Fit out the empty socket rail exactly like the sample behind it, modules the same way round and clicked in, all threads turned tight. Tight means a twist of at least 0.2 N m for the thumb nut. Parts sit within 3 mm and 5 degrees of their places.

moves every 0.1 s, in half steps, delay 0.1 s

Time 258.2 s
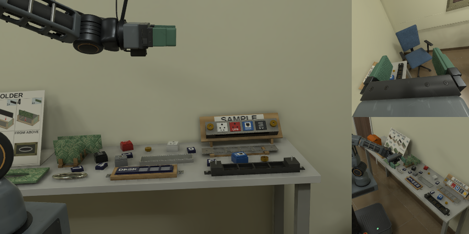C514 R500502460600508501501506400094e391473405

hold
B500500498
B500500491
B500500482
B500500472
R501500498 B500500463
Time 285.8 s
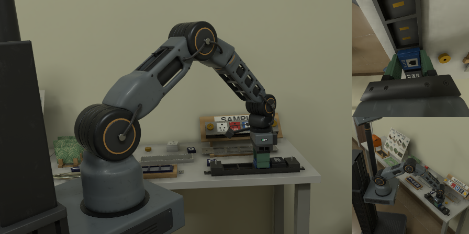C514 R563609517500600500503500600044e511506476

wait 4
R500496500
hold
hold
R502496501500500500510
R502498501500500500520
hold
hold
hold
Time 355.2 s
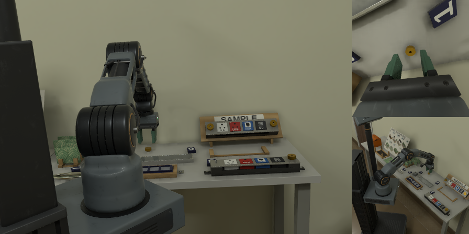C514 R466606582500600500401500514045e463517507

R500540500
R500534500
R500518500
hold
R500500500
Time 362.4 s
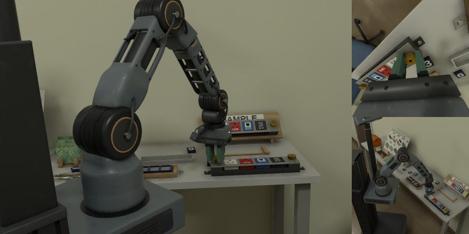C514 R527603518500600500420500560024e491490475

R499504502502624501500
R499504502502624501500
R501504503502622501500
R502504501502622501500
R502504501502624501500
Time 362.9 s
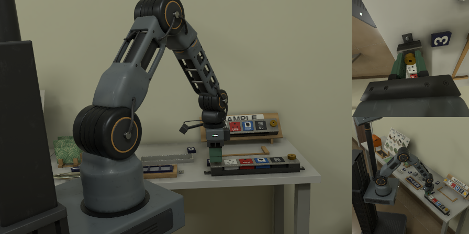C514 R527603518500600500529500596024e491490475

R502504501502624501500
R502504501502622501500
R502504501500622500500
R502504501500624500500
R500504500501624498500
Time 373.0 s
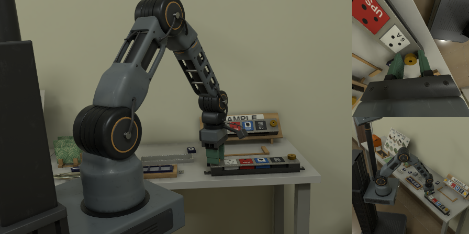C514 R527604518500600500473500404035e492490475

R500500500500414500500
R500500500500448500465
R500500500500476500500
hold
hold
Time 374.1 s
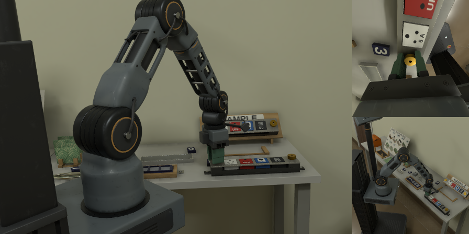C514 R527604518500600500526500403024e492490475

R500500500500620500500
R500500500500620500500
R500500500500622500500
R500500500500622500500
R500500500502622501500
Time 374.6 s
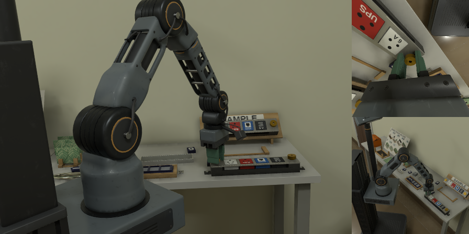C514 R527604518500600500426500433024e492490475

R500500500502620501500
R500500500500620500500
R500500500500622500500
R500500500500622500500
R500500500500622500500
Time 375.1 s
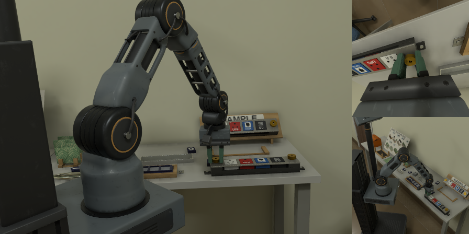C514 R527604518500600500407500537024e492490475

R500500500500622500500
R500500500500622500500
R500500500501622498500
R500500500501622498500
R500500500502620501500
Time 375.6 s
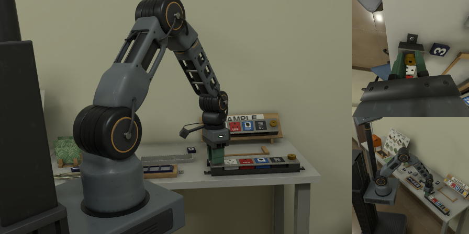C514 R527604518500600500482500598024e492490475

R500500500502620501500
R500500500500622500500
R500500500501622498500
R500500500501622498500
R500500500501622498500
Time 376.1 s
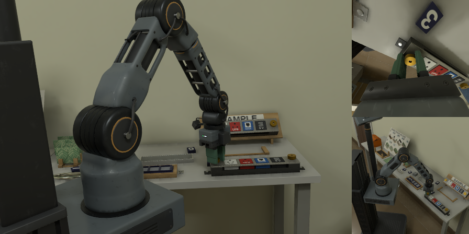C514 R527604518500600500580501560024e492490475

R500500500501622498500
R500500500501616498500
R500500500501586498500
R500500500501552498511
R500500500501526498500
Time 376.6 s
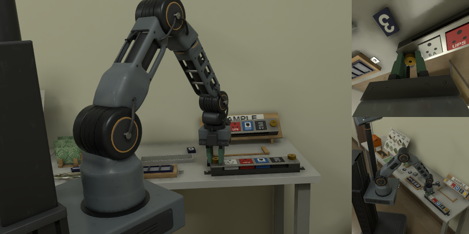C514 R527604518500600500593500463024e492490475

hold
hold
R502500501500490500500
R500500500500450500500
R500500500500406500500
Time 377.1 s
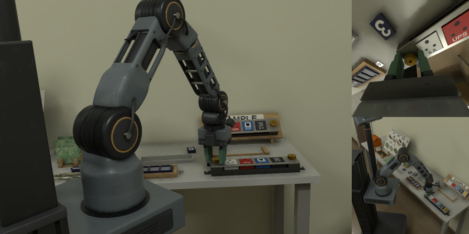C514 R527604518500600500589500455035e492490475

R500498500500382500500
R500498500500378500500
R500500500500378500500
R500500500500380500500
R500500500498380499500
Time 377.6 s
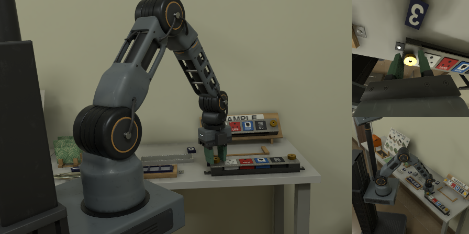C514 R527604518500600500586500551035e492490475

R500500500498378499500
R500500500500378500500
R500500500500378500500
R500500500500378500500
R500500500500378500500
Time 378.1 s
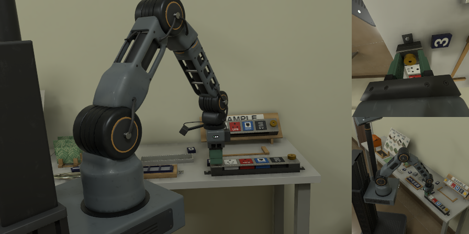C514 R527604518500600500481500598035e492490475

R500500500500380500500
R500500500498380499500
R500500500498378499500
R500500500500378500500
R501500498500380500500
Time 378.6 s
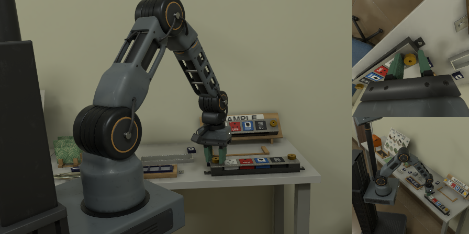C514 R527604518500600500403500526035e492490475

R501500498500380500500
R500500500500378500500
R500500500500382500500
R500500500500400500500
R500500500500426500465
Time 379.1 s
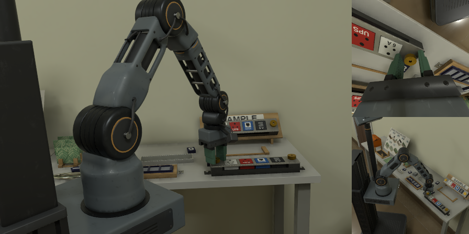C514 R527604518500600500432500427035e492490475

R502500501501460498500
R500500500501486498500
hold
hold
hold
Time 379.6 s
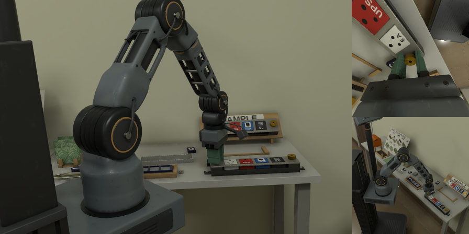C514 R527604518500600500453500412024e492490475

hold
hold
R500498500500550500500
R500498500500600500500
R500498500500620500500
R500498500500620500500
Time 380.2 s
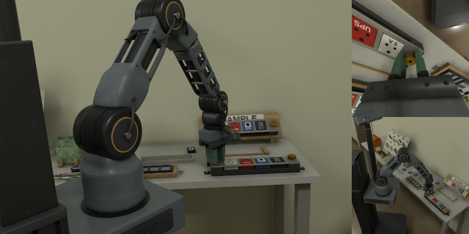C514 R527604518500600500412500452024e492490475

R500498500502620501500
R500498500502622501500
R500498500502622501500
R500500500502622501500
R500500500502622501500
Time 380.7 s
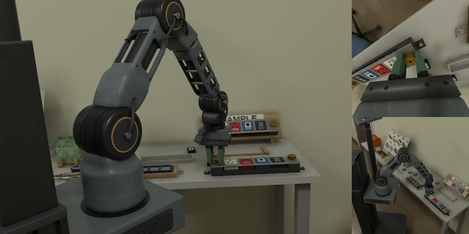C514 R527605518500600500412500548024e492490475

R500500500502622501500
R500498500502620501500
R500498500502620501500
R500498500502622501500
R500498500503622499500
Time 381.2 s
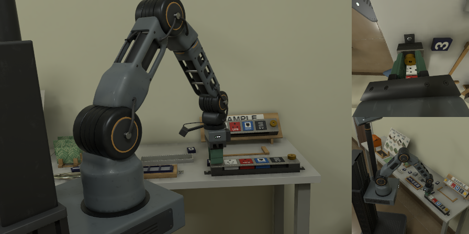C514 R527605518500600499515501599024e492490475

R500500500503622499500
R500500500503622499500
R500498500503622499500
R500498500503622499500
R500498500501622498500
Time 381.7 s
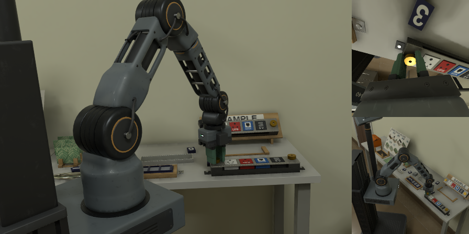C514 R527605518500600500592501540024e492490475

R500498500500618500500
R500500500500598500500
R500500500501574498511
R500498500501542498500
hold
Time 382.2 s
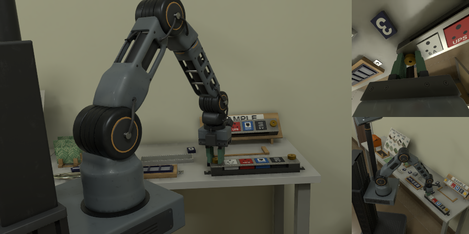C514 R527605518500600500589500455024e492490475

R500500500
R500502500500490500500
R500500500500450500500
R500498500500406500500
R500500500500384500500
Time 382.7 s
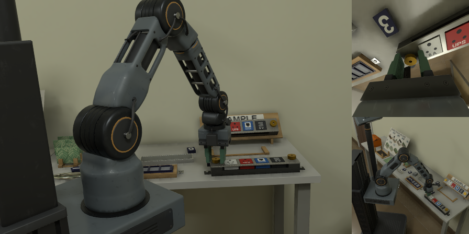C514 R527604518500600500597500475035e492490475

R500500500498380499500
R500500500498378499500
R500500500500378500500
R500500500500378500500
R500500500500378500500
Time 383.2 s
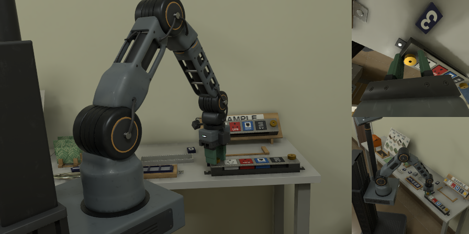C514 R527605518500600500556500583035e492490475

R500500500500378500500
R501500498498380499500
R501500498498380499500
R500500500500378500500
R500500500500378500500
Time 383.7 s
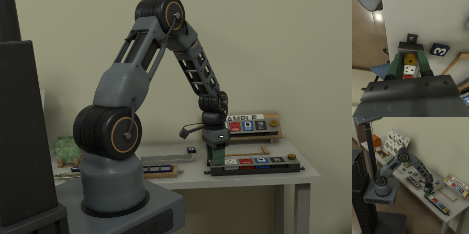C514 R527604518500600500460500592035e492490475

R500500500498378499500
R500500500498378499500
R500500500500378500500
R500500500500380500500
R500498500500380500500
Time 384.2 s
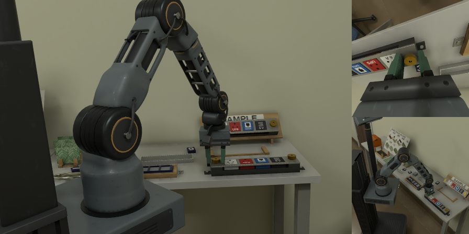C514 R527605518500600500400500504035e492490475

R500500500498378499500
R502500501498382499500
R500500500500402500500
R500500500500426500465
R500500500500458500500
